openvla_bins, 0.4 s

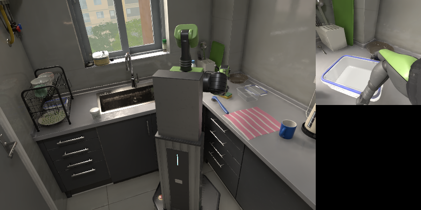R 567 -223 1862, -22 59 78, 78 -37 50, 96, tips 15 -23 117, 22 115 119, 4 111 122, -12 112 118. Base. Camera 1710, -8 -86 -51

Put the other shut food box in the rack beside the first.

127 117 121 128 128 128 255 128 128 128 128 128 128 128 128 128 128 128 128 128 128 128
